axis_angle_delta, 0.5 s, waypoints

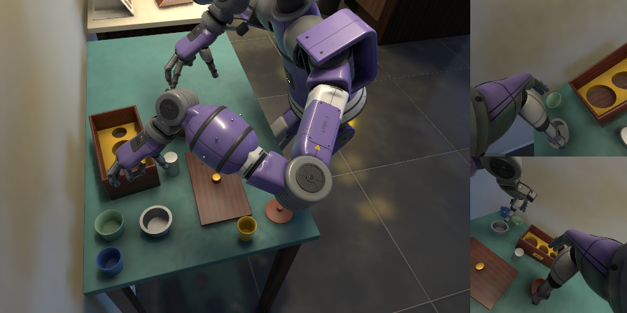R 355 19 275, 0 0 -100, 100 0 0, 96, tips 15 -12 123, 23 106 124, 6 106 125, -10 40 72. L 548 203 180, 0 0 -100, -100 -1 0, 96, tips 15 12 123, 23 -106 124, 6 -106 125, -10 -40 66. Base. Camera 537 707 820, -26 -57 -77, -93 37 4

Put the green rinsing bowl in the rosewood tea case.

right position: 1.5 -1.4 -0.7; rotation: -0.01 -0.01 1.00 1.5; gripper: 8.0; thumb: 0.0 1.0 0.1; index: 0.0 -1.3 0.1; middle: 0.0 -1.3 0.0; ring: 0.0 -0.1 -0.5
left position: 1.6 0.3 -1.0; rotation: -0.02 -0.07 1.00 0.5; gripper: 8.4; thumb: 0.0 -1.0 0.1; index: 0.0 0.8 0.1; middle: 0.0 0.8 0.0; ring: 0.0 0.0 0.0
base: 0.0 0.0 0.0
